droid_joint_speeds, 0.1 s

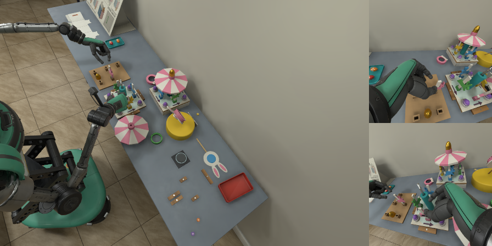R joints 22 13 -28 119 27 -63 61, 495 54 142, 5 79 -61, 100 -6 -1, 12, tips 15 27 124, 15 66 125, 6 44 74, -10 40 66, -21 39 60. L joints 26 76 -25 101 103 -37 23, 541 304 131, 7 -68 -73, -99 -10 1, 12, tips 15 -27 124, 15 -66 125, 6 -44 75, -10 -40 66, -21 -39 59. Torso joints 228. Base. Camera 374 -568 950, 36 36 -86, 84 -53 13

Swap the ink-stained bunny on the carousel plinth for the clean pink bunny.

[0.00, -0.02, -0.02, -0.01, -0.03, 0.01, 0.01, 0.87, 0.000, 0.000, 0.000, 0.000, 0.000, 0.000, 0.000, 0.000, 0.000, 0.000, 0.000, 0.000, 0.000, 0.000, 0.000, 0.00, 0.00, 0.00, 0.00, 0.01, 0.00, -0.01, 0.87, 0.000, 0.000, 0.000, 0.000, 0.000, 0.000, 0.000, 0.000, 0.000, 0.000, 0.000, 0.000, 0.000, 0.000, 0.000, 0.000, 0.000, 0.000, 0.00]
